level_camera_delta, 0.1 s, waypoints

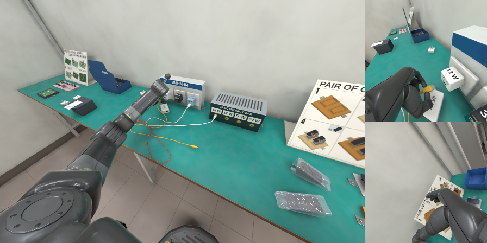R 484 74 204, 1 24 97, 98 18 -6, 96, tips 15 -12 123, 21 106 124, 4 106 125, -13 107 122, -28 104 102. L -172 449 676, 20 90 37, 88 0 -47, 4, tips 18 -33 106, 18 -59 109, 7 -45 63, -10 -43 56, -22 -42 51. Base. Head 28 37. Camera 506, -4 68 73, 100 6 0

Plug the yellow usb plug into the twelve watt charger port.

R500500500 L501500500500500500496t500495497i501507496m500500500r500500500l501501501 B500500500 E496500
